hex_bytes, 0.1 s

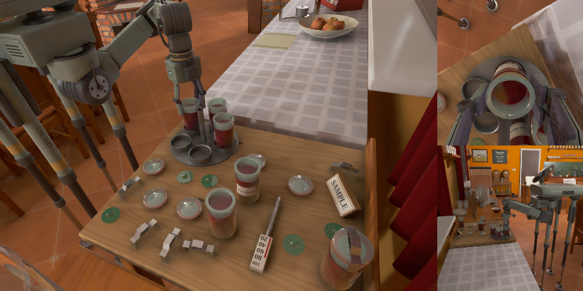R -116 403 658, 0 100 0, 80 0 61, 57. Base. Camera 504, -5 66 75, 100 7 0

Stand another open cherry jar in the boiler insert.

7FE80081D8008008006DC800800800
